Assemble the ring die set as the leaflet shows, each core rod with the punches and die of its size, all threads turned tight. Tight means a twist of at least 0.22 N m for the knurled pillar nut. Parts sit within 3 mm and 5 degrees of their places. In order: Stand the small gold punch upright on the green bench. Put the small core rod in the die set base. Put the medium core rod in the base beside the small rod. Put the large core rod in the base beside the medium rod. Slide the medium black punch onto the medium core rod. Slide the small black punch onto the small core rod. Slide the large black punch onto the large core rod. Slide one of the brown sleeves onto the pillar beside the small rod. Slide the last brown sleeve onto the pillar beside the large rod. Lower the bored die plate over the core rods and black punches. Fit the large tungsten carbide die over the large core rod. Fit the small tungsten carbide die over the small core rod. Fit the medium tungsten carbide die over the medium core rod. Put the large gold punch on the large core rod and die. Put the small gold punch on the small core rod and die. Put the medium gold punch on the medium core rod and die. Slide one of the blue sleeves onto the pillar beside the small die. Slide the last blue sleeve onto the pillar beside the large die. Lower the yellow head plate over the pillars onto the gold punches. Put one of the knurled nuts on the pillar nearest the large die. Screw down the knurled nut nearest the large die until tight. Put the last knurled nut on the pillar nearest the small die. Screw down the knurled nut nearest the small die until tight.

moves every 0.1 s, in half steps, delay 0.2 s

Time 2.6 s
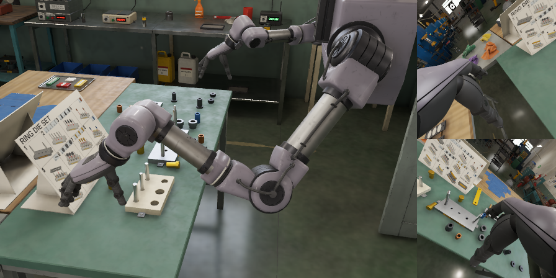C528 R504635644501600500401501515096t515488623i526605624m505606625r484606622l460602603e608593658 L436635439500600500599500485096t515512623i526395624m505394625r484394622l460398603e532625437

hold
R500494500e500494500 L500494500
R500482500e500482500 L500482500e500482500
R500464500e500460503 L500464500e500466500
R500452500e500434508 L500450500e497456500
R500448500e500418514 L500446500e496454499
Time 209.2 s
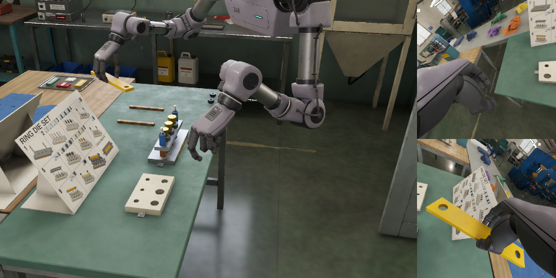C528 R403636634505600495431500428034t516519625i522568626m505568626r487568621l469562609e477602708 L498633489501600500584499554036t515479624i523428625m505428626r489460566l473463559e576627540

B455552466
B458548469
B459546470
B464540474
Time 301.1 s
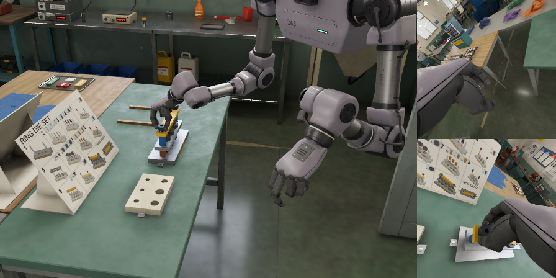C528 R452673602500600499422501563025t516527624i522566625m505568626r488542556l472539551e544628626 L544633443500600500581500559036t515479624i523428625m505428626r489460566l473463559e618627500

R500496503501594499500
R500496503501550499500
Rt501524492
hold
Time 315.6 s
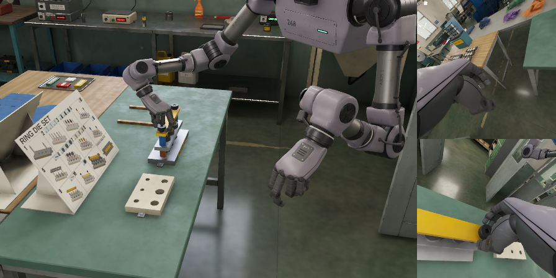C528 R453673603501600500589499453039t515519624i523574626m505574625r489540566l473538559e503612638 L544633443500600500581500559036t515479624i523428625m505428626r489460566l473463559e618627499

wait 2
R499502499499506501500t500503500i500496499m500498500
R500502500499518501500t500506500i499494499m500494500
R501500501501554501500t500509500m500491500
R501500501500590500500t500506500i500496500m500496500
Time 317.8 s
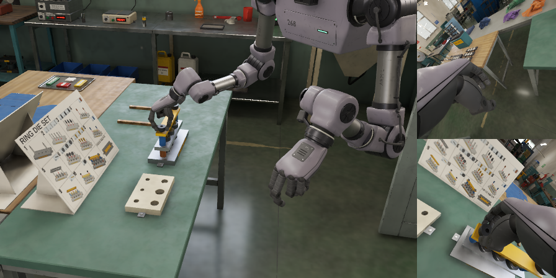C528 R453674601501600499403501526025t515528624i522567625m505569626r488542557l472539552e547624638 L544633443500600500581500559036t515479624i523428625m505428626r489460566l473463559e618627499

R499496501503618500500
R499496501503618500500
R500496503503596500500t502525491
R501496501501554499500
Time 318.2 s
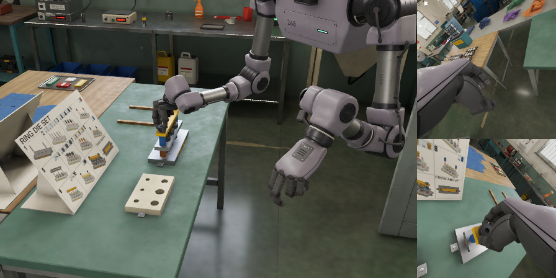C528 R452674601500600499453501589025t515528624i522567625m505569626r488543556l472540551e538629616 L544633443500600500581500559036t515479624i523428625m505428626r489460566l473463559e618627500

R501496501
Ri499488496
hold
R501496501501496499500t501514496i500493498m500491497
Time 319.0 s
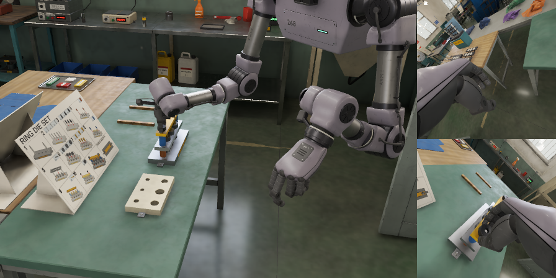C528 R452673602500600500492500600027t516526624i522568625m505569626r488543556l472540551e528627610 L544633443500600500581500559036t515479624i523428625m505428626r489460566l473463559e618627499

R503500500500382500500i500501500m500501500
R503500500500380500500t500497500i500504500m500505500
R501498499499382501500t500493499i501506500m500506499r500498504l500498504
R501498499499384501500i500505500m500503499r500499505l500499504
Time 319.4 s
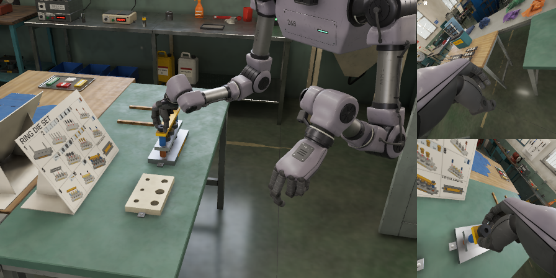C528 R453673602501600500429501570030t515525625i523570625m505570626r488543556l472540551e541628620 L544633443500600500581500559036t515479624i523428625m505428626r489460566l473463559e618627499

R501498501499382501500t500497500i500501500r500500506l500499504
R503498500499380501500i500499500m500499500r500499506l500499505
R503498500499382501500
R501498499497384500500i500499500r500499503l500499503
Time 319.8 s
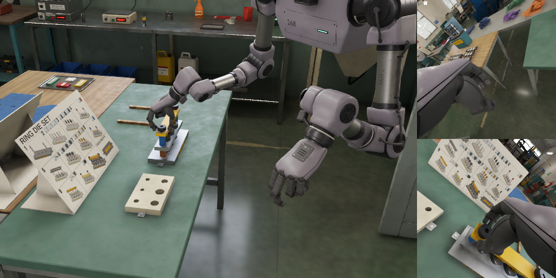C528 R453673602501600501400501496041t515519624i523575625m505575625r488542561l473539555e547622643 L544633443500600500581500559036t515479624i523428625m505428626r489460566l473463559e618627499

R500498500497386500500t500501500r500500502
R499498501497390500500l500500501
R500500503499396499500
R499498501499398499500
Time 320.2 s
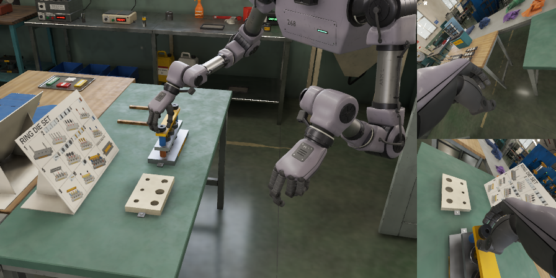C528 R453674602500600501434501425039t515519624i523574625m505574625r489540566l473537559e534607666 L544633443500600500581500559036t515479624i523428625m505428626r489460566l473463559e618627499

R497498500499392499500
R497498500499386499500
R499496499497384497500
R500498497497384497500
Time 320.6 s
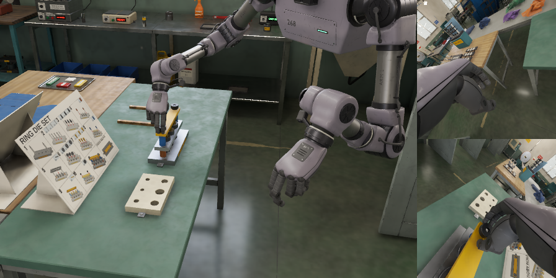C528 R453674603499600502503502400039t515520624i523574625m505574625r489540566l473538559e517599668 L544633443500600500581500559036t515479624i523428625m505428626r489460566l473463559e618627499

R499498496500382497500
R497498497501388499500
R499498496500424497500
R500500497501468499500
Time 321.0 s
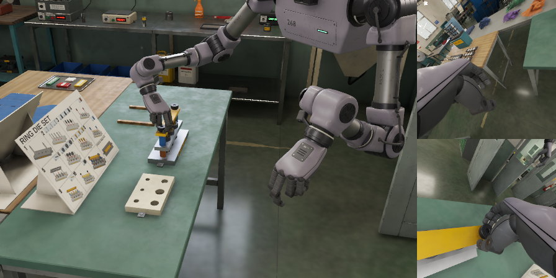C528 R453673603499600500575500434039t515520624i523574625m505574625r489540566l473538559e506608649 L544633443500600500581500559036t515479624i523428625m505428626r489460566l473463559e618627500

R501500501
hold
Rt500501500i500499500m500499500
R500500500500506500500t500504500i500496500m500495500
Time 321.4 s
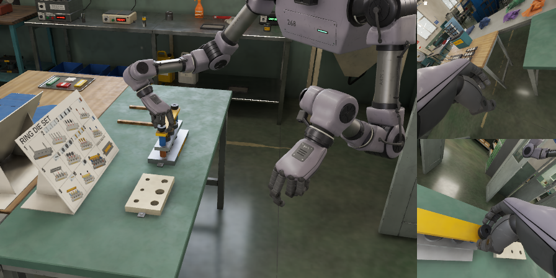C528 R453673602500600500589500454039t515520624i523574625m505574625r489541566l473538559e503612638 L544633443500600500581500559036t515479624i523428625m505428626r489460566l473463559e618627499

R500500500500516500500t500508500i499492500m500492500
R500502500500550500500t500510500i499490500m500490500
R501502501500588500500t500507499i500497500m500497499r500500499l500500499
R503500503499610501500t502519494i499493497m500494496r500500497l500500498
R501500501499614501500t504531488i499487495m500488494l500500497
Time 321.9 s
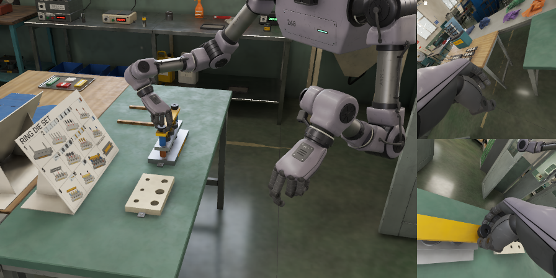C528 R453673602500600500580500440028t515524625i522568626m505567626r489541566l473538559e504611642 L544633443500600500581500559036t515479624i523428625m505428626r489460566l473463559e618627499

R503500500496616501500t505531488i499484495m500485494r500500497
R504500499496616501500t506532488i498482495m500483494r500500497l500500498
R503498497497612503500l500500498
R504498496497606503500i498481494m500483493r500500497l500500498
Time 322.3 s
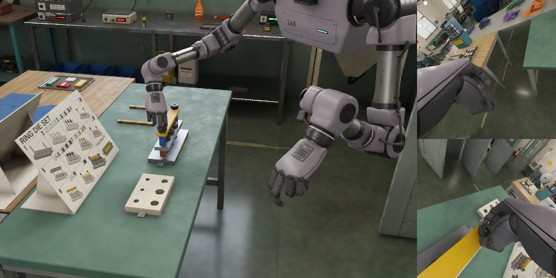C528 R453673602500600502513502401025t514528624i522568625m505568625r489541563l473538557e513601664 L544633443500600500581500559036t515479624i523428625m505428626r489460566l473463559e618627499

R503498494497602503500t505531487l500500498
R503498494497606503500t505530489i499483495m500485494r500501497l500501498
R503496494499610504500t505528489i499484495m500486494r500501497l500501498
R501496496500614503500t506527490l500501498
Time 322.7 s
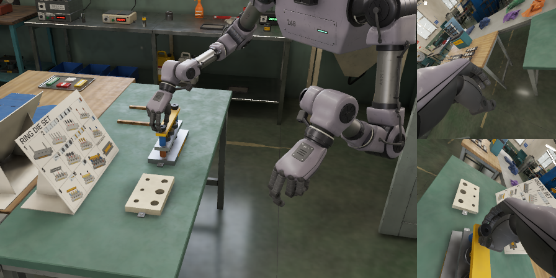C528 R453674602501600501440501420025t514528624i522568625m505567625r489541559l473538554e529603669 L544633443500600500581500559036t515479624i523428625m505428626r489460566l473463559e618627499

R500498494500618503500t506526490i499485495r500501498
R499496496500618503500t506525491l500501499
R499496496501616501500
R497496497501616501500
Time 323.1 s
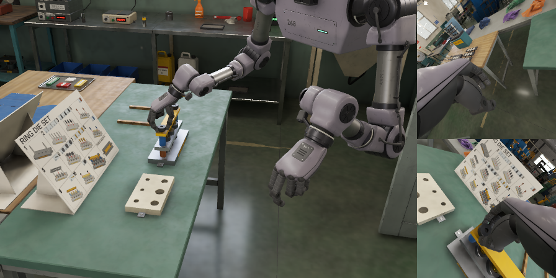C528 R453674602501600500401501487025t514528624i522568625m505567625r488542556l473539552e545619651 L544633443500600500581500559036t515479624i523428625m505428626r489460566l473463559e618627499

R497496497501620501500
R497496497501618501500t504527490i499484495m500487495r500501500l500501499
R497496497503616500500
R496496499503618500500
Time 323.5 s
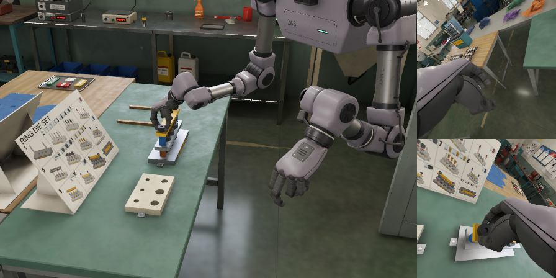C528 R453674602500600499424501564025t516528624i522568625m505567625r488542556l472540551e545628625 L544633443500600500581500559036t515479624i523428625m505428626r489460566l473463559e618627500

R496496499503592500500
R497496500503546500500
R497496500501516499500
hold
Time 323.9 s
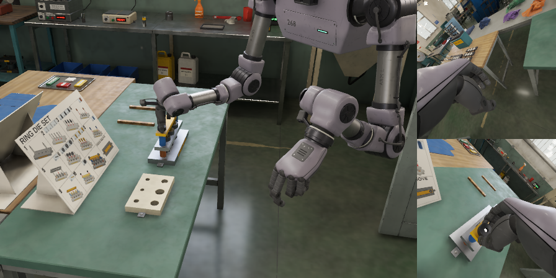C528 R453674602500600500489500599025t515528624i522568625m505567625r488543556l472541550e530628610 L544633443500600500581500559036t515479624i523428625m505428626r489460566l473463559e618627500

hold
R499496501500494500500t501514496i499492498m500493497
R497496500500480500500t501500500i500500501m500499500
R499496499500444500500t500499500i500501500m500501500
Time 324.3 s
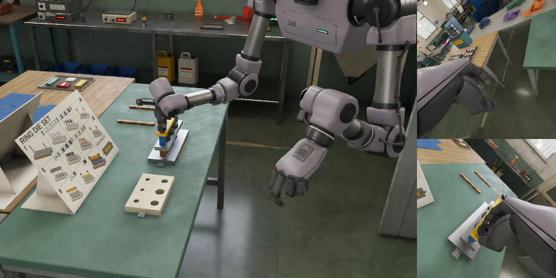C528 R453674602500600500496500600025t516528624i522568625m505567625r488543556l472541550e528627609 L544633443500600500581500559036t515479624i523428625m505428626r489460566l473463559e618627499

R499498499500408500500
R503500500501388501500t500500499i500500499m500500499
R503500500501386501500t500499500i500501500m500500499
R503500500500384500500t500495500i500505500m500504500
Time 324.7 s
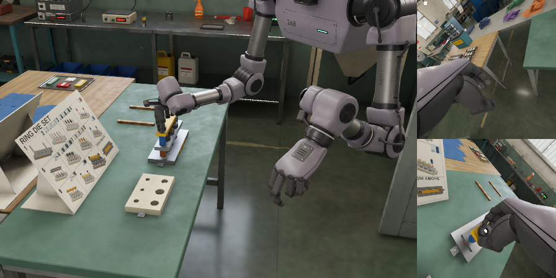C528 R452673601501600500461501592029t516526624i523570626m505569626r488543556l472541550e536628614 L544633443500600500581500559036t515479624i523428625m505428626r489460566l473463559e618627499

R503500500499384501500t499493500i501505500m500506500r500498504l500499504
R503500500497386500500r500499505
R503500500499384499500t499498500i500501500m500501500r500499505l500499504
R501500501499386499500i500499500r500499505l500499504
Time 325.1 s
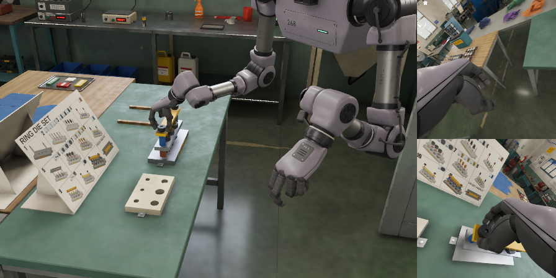C528 R453673601500600501406500534037t516521624i523574625m505573625r488543556l472540551e547626634 L544633443500600500581500559036t515479624i523428625m505428626r489460566l473463559e618627499

R503500503497386500500r500499505l500499504
R501502504499386499500r500499504l500499504
R499500504497394497500l500499502
R500502503499396496500l500499501
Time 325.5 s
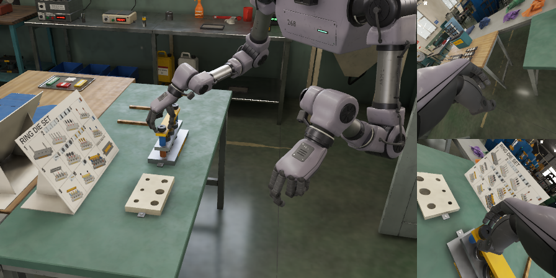C528 R453673601499600501412500453040t515519624i523574625m505574625r489541564l473539557e541613660 L544633443500600500581500559036t515479624i523428625m505428626r489460566l473463559e618627499

R500502506500402497500
R500502503500396497500
R499500501499390496500
R497498500499386496500
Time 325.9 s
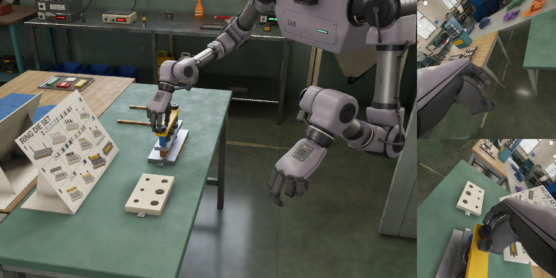C528 R453674602499600501467501406040t515519624i523574625m505574625r489540566l473538559e523600670 L544633443500600500581500559036t515479624i523428625m505428626r489460566l473463559e618627499

R500498500500384494500
R500498500501384496500
R500498500501384496500
R501498499503408494500
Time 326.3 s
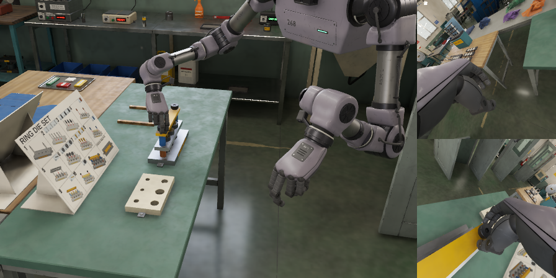C528 R453674602498600500545501411040t515519624i523574625m505574625r489540566l473538559e510605657 L544633443500600500581500559036t515479624i523428625m505428626r489460566l473463559e618627500

R501498496503454494500
hold
hold
R501500501
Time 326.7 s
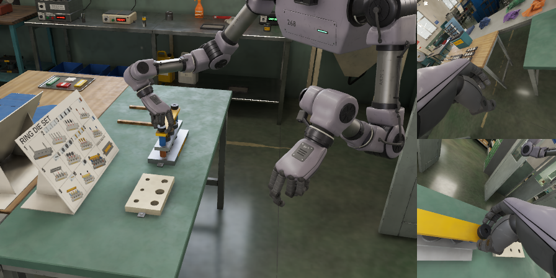C528 R453673602500600498588500453040t515519624i523574625m505574625r489540566l473538559e503612638 L544633443500600500581500559036t515479624i523428625m505428626r489460566l473463559e618627500

hold
hold
R500500503
hold
R501500501
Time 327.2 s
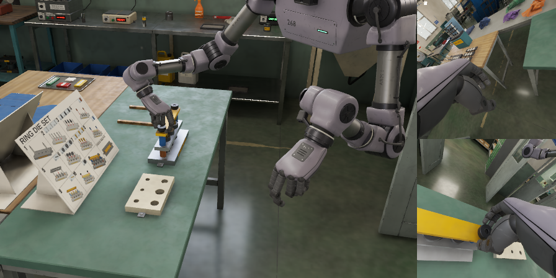C528 R453673602500600500589499454040t515519624i523574625m505574625r489540566l473538559e503612638 L544633443500600500581500559036t515479624i523428625m505428626r489460566l473463559e618627499

hold
R500500500501500501500
Rt500501500i500499500m500499500
R500500500500506500500t500505500i500495500m500495500
